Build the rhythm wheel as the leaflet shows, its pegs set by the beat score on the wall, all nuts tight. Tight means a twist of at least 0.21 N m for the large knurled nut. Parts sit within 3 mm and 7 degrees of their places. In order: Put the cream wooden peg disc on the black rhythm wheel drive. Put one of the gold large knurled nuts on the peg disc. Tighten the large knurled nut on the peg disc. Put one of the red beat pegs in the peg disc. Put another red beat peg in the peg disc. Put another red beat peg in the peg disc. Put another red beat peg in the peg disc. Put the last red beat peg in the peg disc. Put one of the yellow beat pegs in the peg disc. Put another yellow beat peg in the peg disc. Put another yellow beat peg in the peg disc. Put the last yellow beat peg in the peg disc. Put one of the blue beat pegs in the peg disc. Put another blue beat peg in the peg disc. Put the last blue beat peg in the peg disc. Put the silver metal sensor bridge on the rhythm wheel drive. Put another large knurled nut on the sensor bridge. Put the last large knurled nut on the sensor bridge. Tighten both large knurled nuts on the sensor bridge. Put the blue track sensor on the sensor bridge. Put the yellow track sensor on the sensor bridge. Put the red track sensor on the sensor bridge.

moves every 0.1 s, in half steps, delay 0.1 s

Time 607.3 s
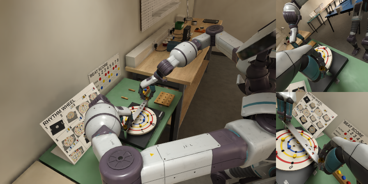C536 R510699501500600499402500520016t521541652i534578654m508576654e630615559 L475700433499600501420500440017t523460653i534424654m509422654e485620316

R500504496503596501500 L499498507497596499500t498480493i498508498
R498504496504600500500e393510470 L499498509498600501500e485500607
R498502496504604498500 L501498508496602502500e489484607
R497502497504604498500e383514455 L501498508496604502500e493472605
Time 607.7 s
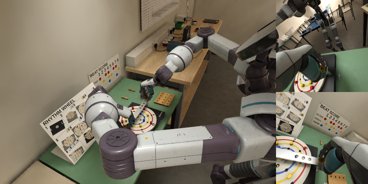C536 R510699500499600499437500578016t522540652i534578654m508576654e615618556 L474700433500600502400500504017t523460653i534424654m509422654e481621334

R497502497503604497500e390512452 L502498510496604502500e498478590
R497500499503596497500e397480448 L504498509496596502500e501482574
R499500498503564497500e430468463 L503498507496562502500t498481494e503490547
R500500500504526498500 L505498507496526502500m500509497e501492523
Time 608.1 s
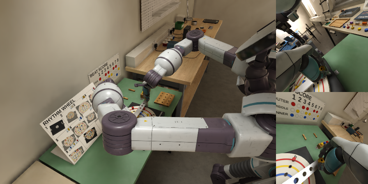C536 R510699500499600499501501600016t522540652i534578654m508576654e594618547 L474700434500600501425500566017t523460653i534423654m509422654e481617351

Rt504518494
hold
R500500500t503514496i499493498m500493497 L504498505t498486496i499506498m499507497
Rt501505499i500498499m500498499 Lt499495499i500502499m500503499
